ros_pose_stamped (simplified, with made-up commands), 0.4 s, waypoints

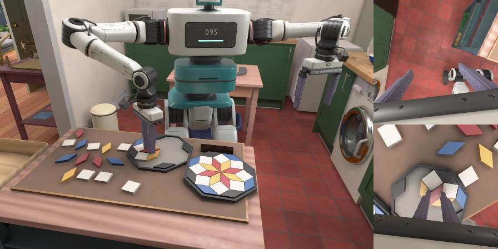R 405 -251 34, 0 -1 -100, -87 -50 0, 28. L 350 360 166, 0 0 -100, 20 -98 0, 128. Base. Camera 1180 -199 545, -88 9 -48, 10 100 1
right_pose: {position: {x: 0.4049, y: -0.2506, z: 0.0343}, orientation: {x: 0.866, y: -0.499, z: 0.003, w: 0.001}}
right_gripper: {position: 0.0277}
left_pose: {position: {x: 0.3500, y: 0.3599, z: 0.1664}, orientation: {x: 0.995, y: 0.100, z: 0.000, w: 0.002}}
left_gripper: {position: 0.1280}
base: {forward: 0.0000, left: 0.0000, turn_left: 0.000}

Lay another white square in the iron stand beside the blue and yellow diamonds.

right_pose: {position: {x: 0.4050, y: -0.2505, z: 0.0348}, orientation: {x: 0.864, y: -0.504, z: -0.001, w: 0.000}}
right_gripper: {position: 0.0427}
left_pose: {position: {x: 0.3502, y: 0.3598, z: 0.1664}, orientation: {x: 0.996, y: 0.093, z: -0.002, w: 0.000}}
base: {forward: 0.0000, left: -0.0004, turn_left: -0.001}
